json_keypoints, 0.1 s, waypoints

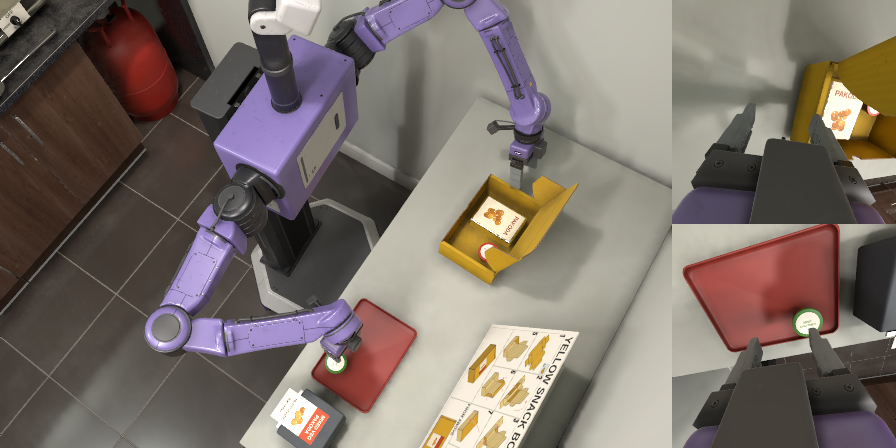R 368 -349 91, 1 1 -100, -12 -99 -1, 68. L 555 269 77, 23 -24 -94, -13 -97 22, 78. Base. Camera 607 -582 1531, -26 31 -91, 86 50 -8
{"right": {"points": [366.8, -350.0, 211.4, 373.5, -305.5, 91.8, 362.6, -392.7, 91.1]}, "left": {"points": [528.3, 297.7, 190.5, 549.1, 221.4, 87.9, 561.5, 315.9, 66.6]}, "base": [0.0, 0.0, 0.000]}

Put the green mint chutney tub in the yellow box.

{"right": {"points": [360.1, -385.0, 187.1, 366.1, -341.4, 67.2, 355.1, -428.6, 67.1]}, "left": {"points": [527.8, 297.0, 187.5, 549.7, 221.4, 84.6, 562.1, 316.1, 64.1]}, "base": [0.0, 0.0, -0.001]}
